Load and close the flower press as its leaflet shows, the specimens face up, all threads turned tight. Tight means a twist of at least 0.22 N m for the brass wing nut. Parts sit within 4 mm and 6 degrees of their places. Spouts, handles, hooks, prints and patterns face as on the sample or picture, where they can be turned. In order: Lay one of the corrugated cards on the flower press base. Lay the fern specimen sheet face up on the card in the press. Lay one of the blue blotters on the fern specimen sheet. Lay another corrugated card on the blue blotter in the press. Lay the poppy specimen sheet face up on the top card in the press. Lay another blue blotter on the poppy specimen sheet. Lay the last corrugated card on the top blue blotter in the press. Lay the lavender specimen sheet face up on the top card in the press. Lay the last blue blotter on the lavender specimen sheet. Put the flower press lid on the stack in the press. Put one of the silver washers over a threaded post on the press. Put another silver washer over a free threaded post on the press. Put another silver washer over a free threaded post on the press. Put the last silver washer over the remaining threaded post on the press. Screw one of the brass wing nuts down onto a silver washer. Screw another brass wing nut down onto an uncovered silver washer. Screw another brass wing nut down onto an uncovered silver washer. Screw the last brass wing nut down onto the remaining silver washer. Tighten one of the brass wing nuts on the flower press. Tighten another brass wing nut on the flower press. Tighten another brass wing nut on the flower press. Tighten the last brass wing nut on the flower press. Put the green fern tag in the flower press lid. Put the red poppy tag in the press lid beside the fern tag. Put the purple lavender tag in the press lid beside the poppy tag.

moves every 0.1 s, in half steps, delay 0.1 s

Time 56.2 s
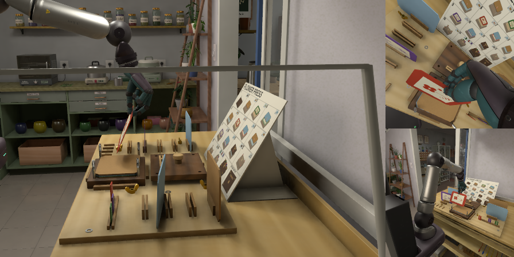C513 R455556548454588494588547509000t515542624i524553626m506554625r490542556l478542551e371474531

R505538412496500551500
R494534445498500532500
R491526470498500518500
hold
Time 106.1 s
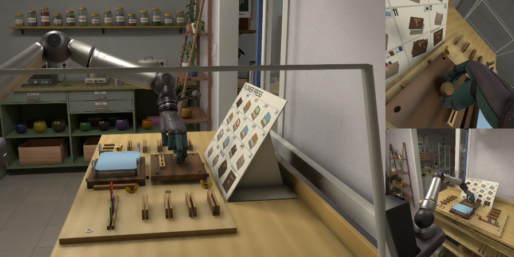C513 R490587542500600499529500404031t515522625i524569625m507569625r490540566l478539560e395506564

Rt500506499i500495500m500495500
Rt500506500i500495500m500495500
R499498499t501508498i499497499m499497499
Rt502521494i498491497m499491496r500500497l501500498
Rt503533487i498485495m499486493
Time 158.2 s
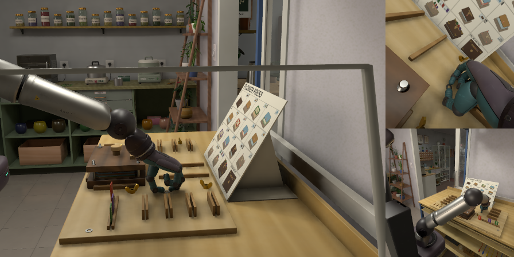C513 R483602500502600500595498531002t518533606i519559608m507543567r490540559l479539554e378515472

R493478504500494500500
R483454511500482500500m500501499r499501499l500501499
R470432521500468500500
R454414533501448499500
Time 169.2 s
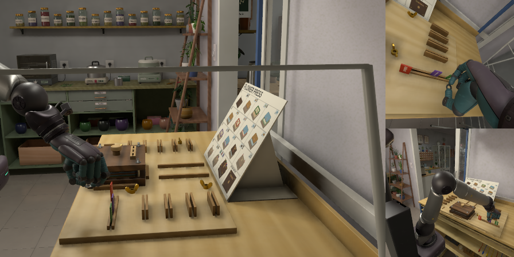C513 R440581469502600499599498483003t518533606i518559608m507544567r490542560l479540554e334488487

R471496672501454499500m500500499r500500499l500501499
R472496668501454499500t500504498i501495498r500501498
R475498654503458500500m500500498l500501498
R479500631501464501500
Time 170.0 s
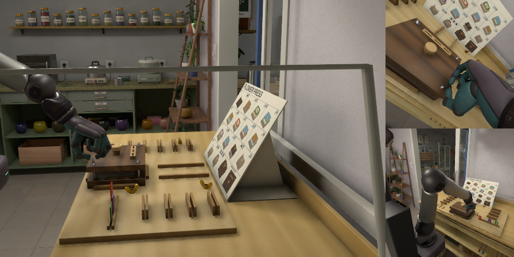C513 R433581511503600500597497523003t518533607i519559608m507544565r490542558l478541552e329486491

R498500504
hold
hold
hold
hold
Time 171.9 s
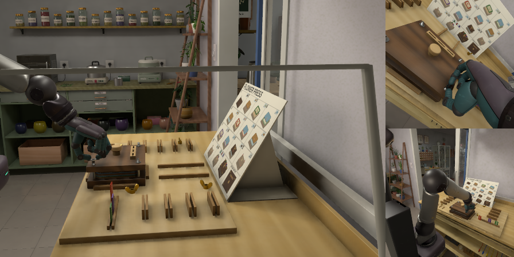C513 R433583512503600501597497525003t518533607i519559608m507544565r490542558l478541552e330487490

R500512500
R500512500
R499514499
R499514499
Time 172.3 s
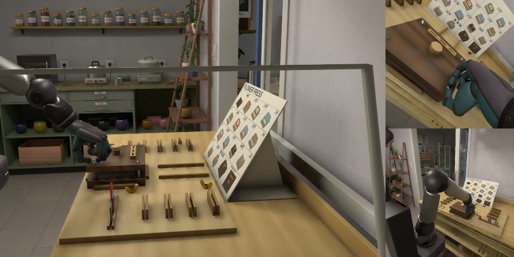C513 R433585511503600501597497525003t518533607i519559608m507544565r490542558l478541552e332487489

R499510501
R499506501
R500500500
hold
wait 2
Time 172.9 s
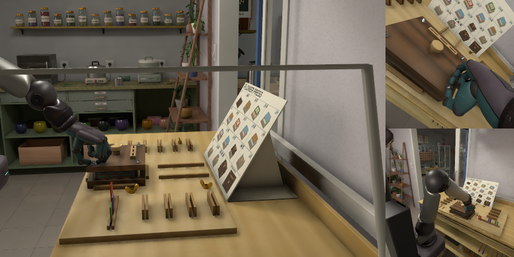C513 R433585512503600501597497525003t518533607i519559608m507544565r490542558l478541552e332487489

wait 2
R499498499t500502499i500497499
R499496499t500500499i500499500
R500492500t500498500i500502500
R499486501t500495500i500505499
R499474501t500495501i499507500m500500502r500500502l500500502
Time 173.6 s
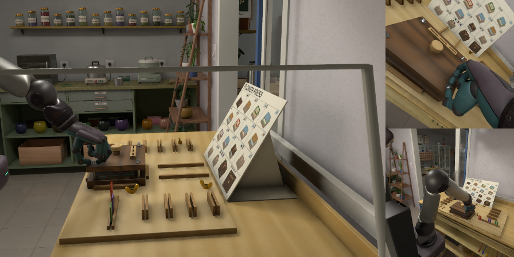C513 R433585511503600501597497525005t518532606i519559608m507544565r490542558l478541552e332487490

R497466500t500497500i499505500m500499505r500500503l500500503
R499472499m500499507r500498506l500500503
R499484499501500501500l501498504
Rt500501500m499500504
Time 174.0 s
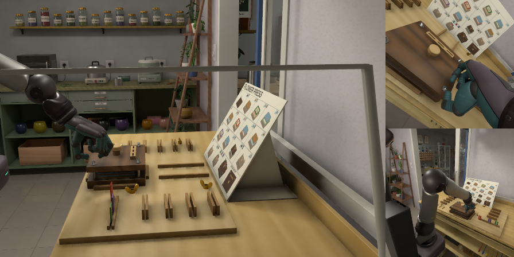C513 R433580511503600500597497525011t518528606i518565608m507543571r490541563l478541555e329486490

Rr500500502l501499503
R499498501l500500502
hold
Rm500500501r500500501
Rt500499501i500501502
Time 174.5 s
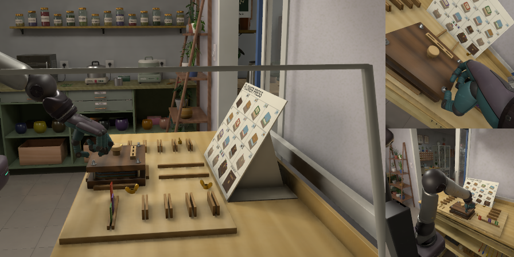C513 R433580512502600501597498525010t518528607i518566608m506543574r490541566l479539559e329486490

Rt500493509i498509511
Rt501479517i497524517
Rt500468515i498532512
Rt498469507i500525504
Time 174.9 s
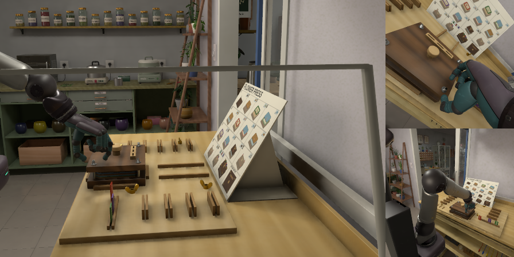C513 R433580512502600501597498525043t518508623i515590625m506543574r490541566l479539559e329486490

Ri501515499
Rt498491499
Ri500503499
hold
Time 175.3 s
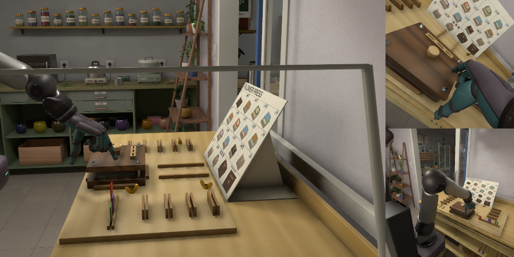C513 R433580512502600501597498525070t516489623i515605624m506543574r490541566l479539559e329486490

R501498499500502500500t499515501i499489501
R507492496500508500500t500517501i500488501
R517484492500516500500t500515501i500487501
R527474488500528500500t500512500i500489500
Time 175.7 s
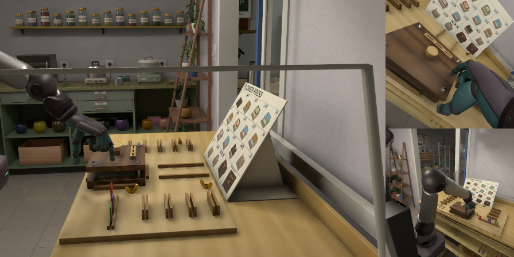C513 R434579511502600501598498521048t516504624i515592626m506543574r490541566l479539559e330486492

R539468483499538501500t499514500i500489500
R547466480499548501500t500513500i500490500
R553470477499552501500t500511500i500489500
R556476474500556500500t500509500i500488500e547490552
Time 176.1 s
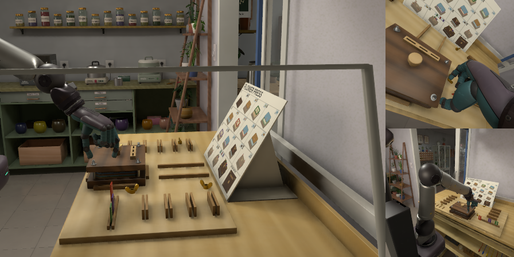C513 R441575508501600500600499497026t515519625i515578626m506543574r490541566l479539559e335481506

R557482473499556499500t500501499i500495499e550498524
R556490472499558499500t501517496i502481496m500500498r500500498l500500498e556504504
R556500474499556499500t500503499i500494499m500501500r499500500l501500500
R553508477500554500500t501518496i502481495m500501498r500500498l501500499
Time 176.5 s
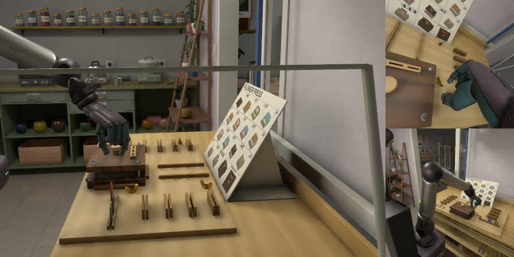C513 R450573504500600500594500466006t515531622i516562624m506543573r490540565l479539558e344482508

R547522480500546500500t500494502i499505502m500500501r500500501l500500501
R539540483500540500500t501508498i501492498m500500499r500500499l500500499
R529558487500530500500t499490503i498511503m500500502r500500501l500500501
R520572489500524500500m500500501
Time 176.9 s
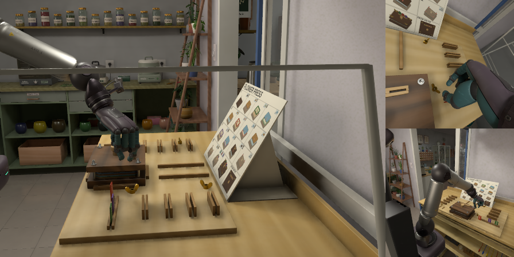C513 R458578501500600500583500445002t516534623i516559624m506544573r490540565l479539559e355485506

R514574492499518499500t499492502i499509502
R510566493499512499500
R506552497500508500500
R501534499
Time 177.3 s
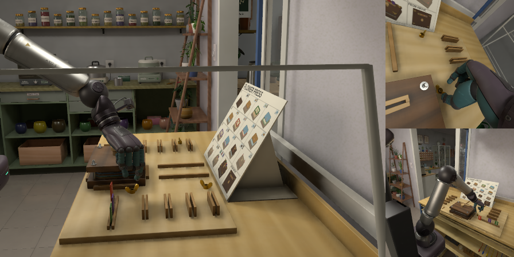C513 R460589500500600500578500438014t515526625i515568626m506544574r490540566l479539559e364488505

R500518500500502500500
R499508499
hold
hold
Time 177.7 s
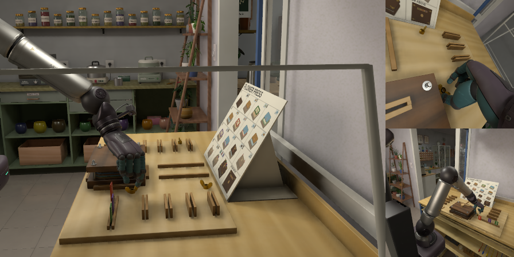C513 R460592500500600500578500437014t515526625i515568626m506544574r490540566l479539559e365488505

hold
R497512500500498500500e506506492
R497524500500494500500
R497528500
R497524500
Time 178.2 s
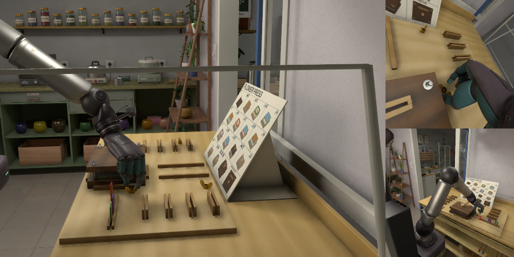C513 R460594500500600500579500439014t515526625i515568626m506544574r490540566l479539559e367490503

hold
hold
hold
hold
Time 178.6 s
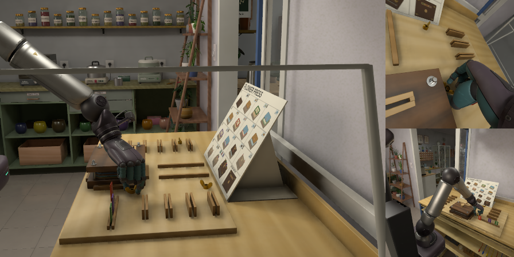C513 R460597500500600500580500439014t515526625i515568626m506544574r490540566l479539559e368490503

hold
R499500499500502500500t500506500i500495500
hold
Rt500506500i500495500
Rt500505500i500494500
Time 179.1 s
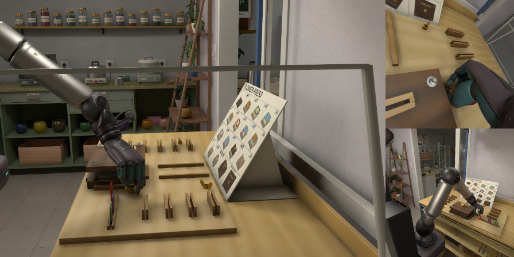C513 R460597500500600500579500439007t515532625i515564626m506544574r490540566l479539559e368490503

Rt500505500i500494500
Rt500505500i501493500
R497500500t500503499i501495499
Rt501508497i502490496m500500498r500500499l500500499
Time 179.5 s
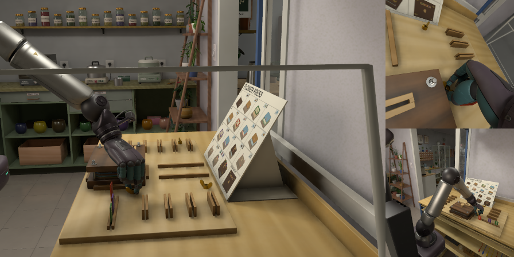C513 R460597500500600500579500439002t515534625i516561627m506544574r490540566l479539559e368490503

Rt501513495i502485494m500500497r500500497l500500497
Rt501516494i502485494m500500497l501500497
Ri502486495m500500497r500500497
Rt502515495m500500497r500500497l501501498
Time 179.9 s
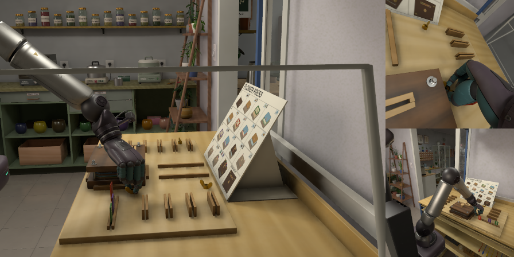C513 R460597500500600500579500439001t515535624i516559625m506544571r490540563l479539557e368490503

Rm500500497l500500498
Rm500500497r500500497l500500498
R499494499m500500497r500500497l500500498
R499488499
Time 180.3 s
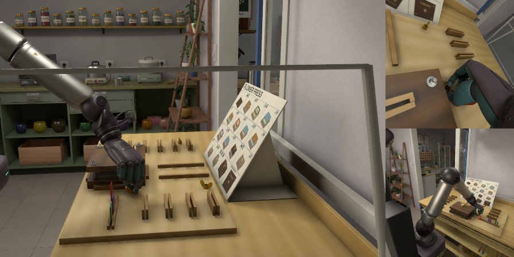C513 R460597500500600500579500439001t515535624i516559625m506544567r490540559l479540554e368490503

R499474501500494500500m500500497r500501498l500501498
R500460506500484500500
R500446511500466500500
R501436518500446500500m500501498r499501498l500501499
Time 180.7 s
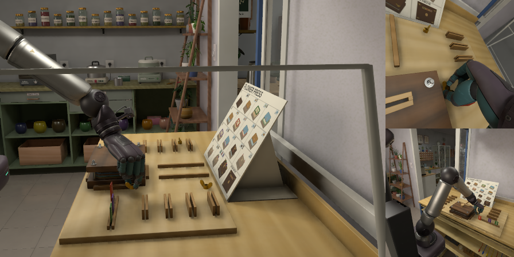C513 R460592500500600500584500445001t515535624i516559625m506544565r491541558l479541552e364488503

R501430524500426500500e443496449
R504428527500412500500e445512417
R505432528500404500500e455534383
R506438530501402499500e469560358
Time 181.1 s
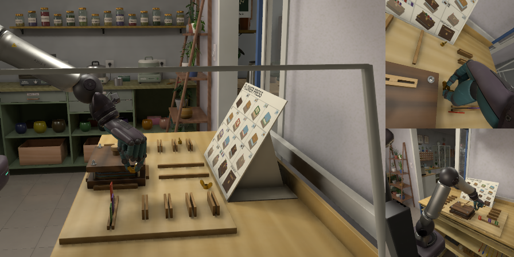C513 R461581505498600499599502487002t515535624i516559625m506545563r490542556l478542551e356489492

R505450531503400497500
R504462530503398497500
R502478528503398497500
R504490530501400499500
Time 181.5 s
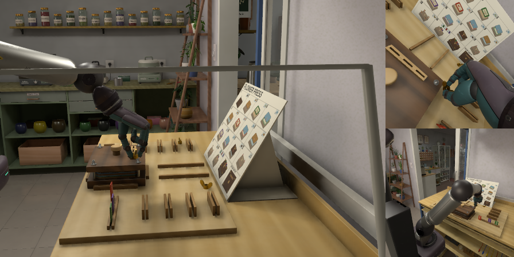C513 R462574510499600499591501542002t515535624i516559625m506545563r490542556l478542551e356504469

R502500528501408499500
R502506526501418499500e565602446
R500510520500438500500e555578467
R500512514500458500500
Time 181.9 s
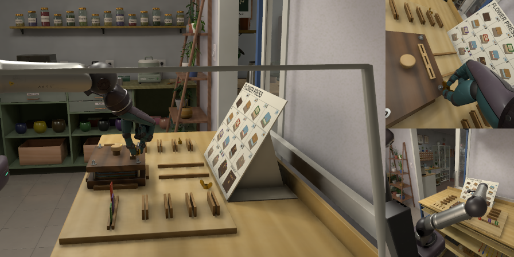C513 R462575514500600500562500579002t515535624i516559625m506545563r490542556l478542551e366521458

hold
R498506504500490500500
hold
hold
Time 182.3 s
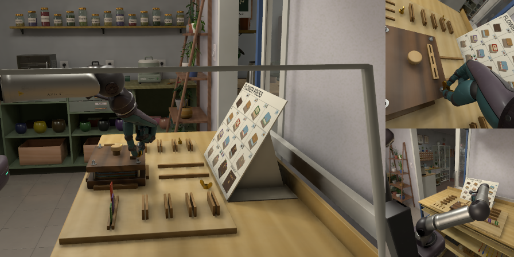C513 R463576515500600500554500584002t515535624i516559625m506545563r490542556l478542551e369525457

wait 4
R497498503
hold
hold
hold
R496498501499500499500
R494500503493498493500
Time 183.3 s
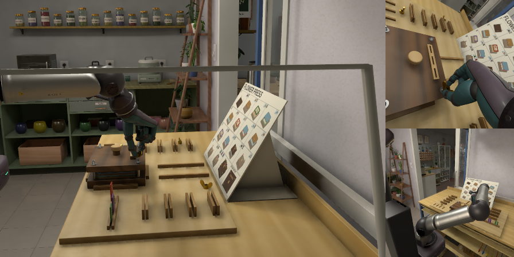C513 R462576515500600500554500584002t515535624i516559625m506545563r490542556l478542551e369524457

R494504506490496487500
R496504504490496487500
R497506503
R497504500
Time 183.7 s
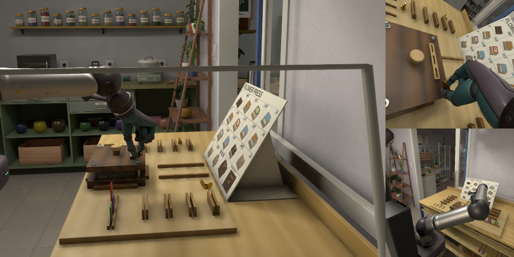C513 R462577516506600495552501585002t515535624i516559625m506545563r490542556l478542551e367523457

R497506500
R497506500
R499508501
R499510501
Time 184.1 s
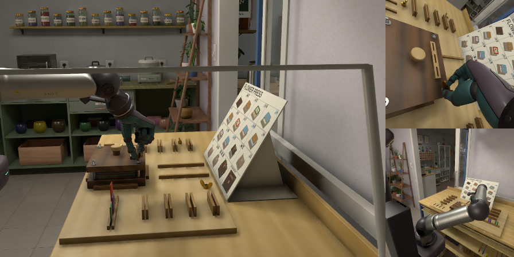C513 R462578516506600495552501585002t515535624i516559625m506545563r490542556l478542551e367523457

R499508501
R499506501
R499498501
hold
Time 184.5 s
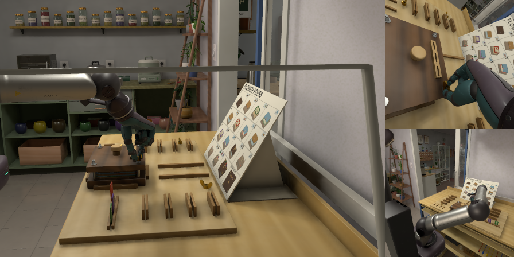C513 R462579515506600495552501585002t515535624i516559625m506545563r490542556l478542551e367523457

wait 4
R497496503t501512496i502489496r500501500
R497494503500504503500t500505499i500496499
R499488499497524514500t500499500i500501500r500499500
R500482494494546525500t500497500i500503500r500499500
R499478493488554531500t500495500i499504500
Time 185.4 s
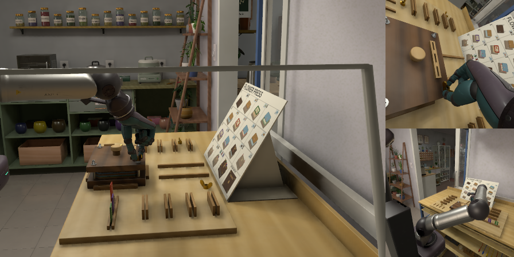C513 R462578515502600494557504582004t515534625i515561626m506545563r490542556l478542551e367519460

R494480494481550529500t500485500i499514499m500500503r500499502l500499503
R496484484481544526500t500483500i500521499m500499506r500499506
R495486474483538522500i500515499m500499504r500500505l501497504
R488490464488526514500i500505500m500499507r500500503l501499504
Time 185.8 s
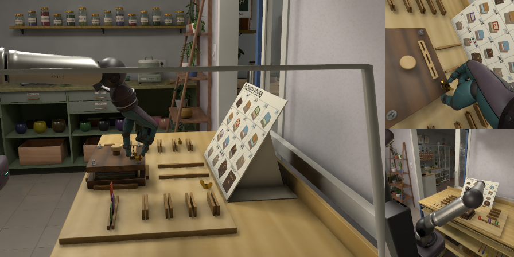C513 R461576513483598487576522562028t515518625i515579625m506544567r490540560l478540554e369509470

R477494461r500500502l501499504e482488501
R465496467m500500505r500500502e468492487
R457498478r500500502l500500502e462490486
R453500495i500496500r500500502e461486493
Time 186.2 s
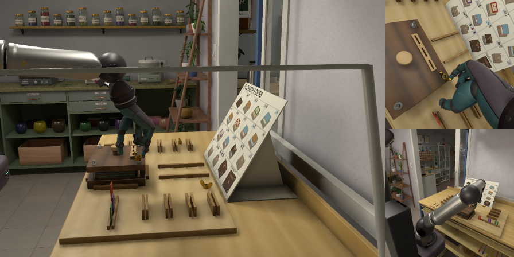C513 R458575508477596485579527554034t515514624i515584625m506544573r490540563l479539558e365507470

R453500512i501494500r500500502l500500501
R463500530i501493500r500500502
R475500543i502493500
R493500548i502495500
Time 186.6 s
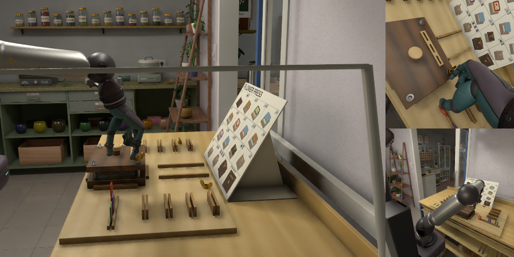C513 R452575509477596484580528554032t515514624i514579625m506544574r490540566l479539559e360504471

R510502548
R529502536
R538500522i500504501
R542500504i499506501
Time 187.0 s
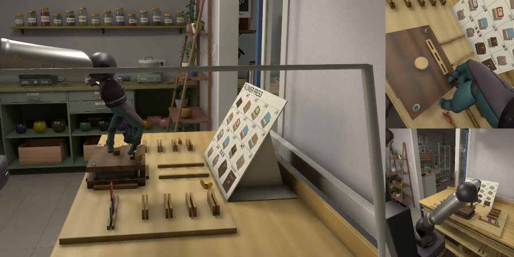C513 R453575516477596484579528554028t515514624i516572625m506544574r490540566l479539559e365504473

R541500488i499507501
R533500471i499508500
R521500458i499508500e510520485
R501500455e492512480
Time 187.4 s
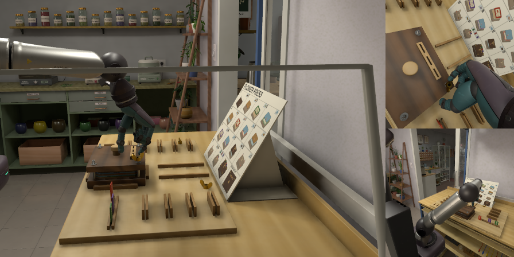C513 R460575514477596485579528554031t515515624i516578626m506544574r490540566l479539559e370507473

R484500454i498504500e478504480
R467498465e465494484
R457498478i499498500e458488488
R451500495i499495500
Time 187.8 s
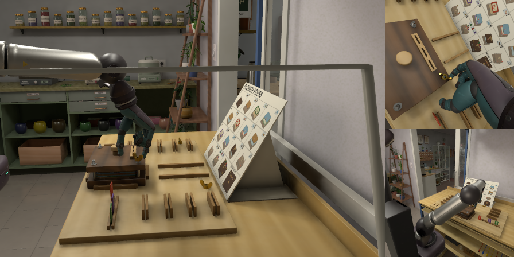C513 R458575508477596485579527554035t515515624i514587626m506544574r490540566l479539559e365507470

R452500510i500493500
R461500529i501491500
R474500542i502490500
R490500548i503490500
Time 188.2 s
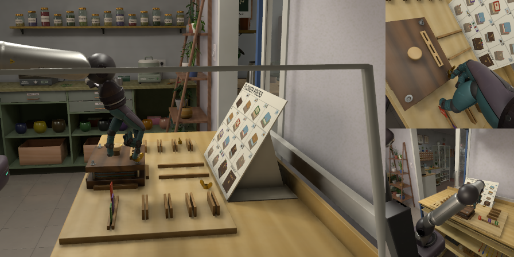C513 R452575509478596484580527554034t515514624i513584625m506544574r490540566l479539559e361504471

R507500548i503494500
R527500537
R539500524i501503500
R542500504i500505500
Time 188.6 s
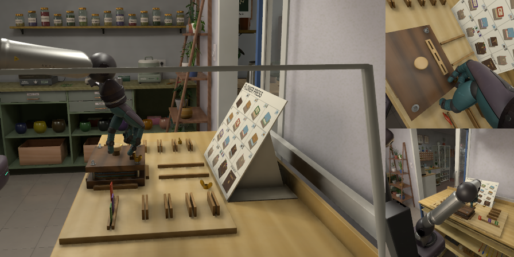C513 R453575516477596484579528554028t515515624i516571625m506544574r490540566l479539559e365504474

R541500488i499507500
R530500471i499509501e524524488
R519500459i499509501
R501500455i499507500
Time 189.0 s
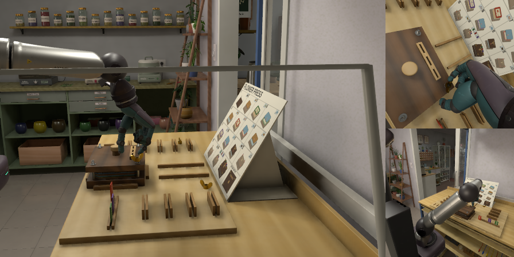C513 R460575514477596485579528554030t515515624i516577625m506544574r490540566l479539559e370507473

R483500456i498505500
R467498465i498502500
R457498478i498499500
R452500496i499496500
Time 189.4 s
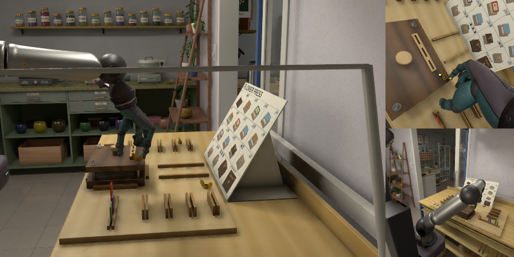C513 R458575508477596485579527554035t515515624i514586625m506544574r490540566l479539559e365507470

R453500512i500493500
R464500529i501491500
R476500539i502490500
R486500535i503490500
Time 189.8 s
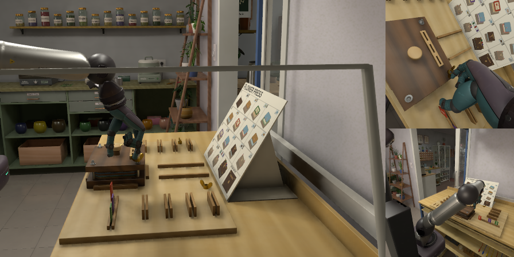C513 R452575509478596484580527554034t515514624i513584625m506544574r490540566l479539559e361504471

Ri503494500
hold
Ri501501501
Ri500503501
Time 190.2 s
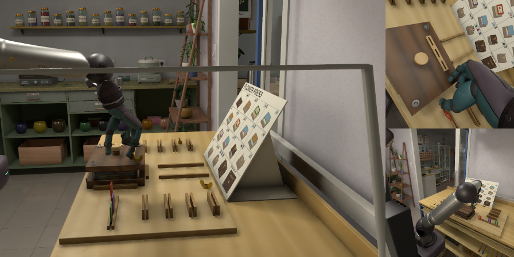C513 R451575512477596484580528554029t515515624i516573625m506544574r490540566l479539559e361503472

Ri500504501
R503500509i500505500
R509500521i500506500
R521500527i500507500
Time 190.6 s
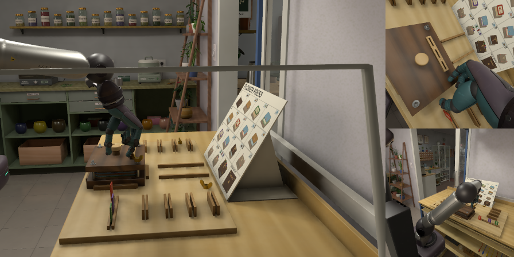C513 R451575513477596485579528554029t515515624i516574625m506544574r490540566l479539559e362503472

R532500525i500508500e538514508
R539500512i499508500e542520504
R543500495i499507500
R536500480
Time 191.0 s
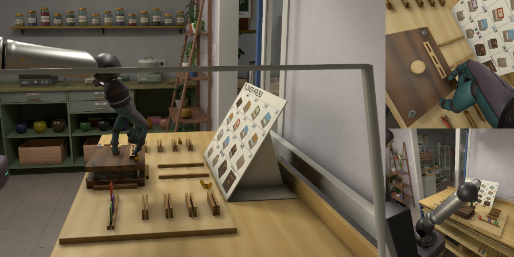C513 R456575516477596485579528554032t515515624i516580625m506544574r490540566l479539559e368506474

R526500464
R509500458
R491498453i499500500
R473498460i499497500
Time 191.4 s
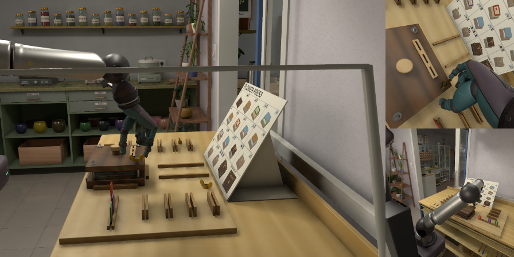C513 R461576511477596485579528554034t515515624i515585625m506544574r490540566l479539559e369508472

R460500472i499496500
R454500489i499494500
R453500506i500493500e463484496
R458500523i501492500e473486501
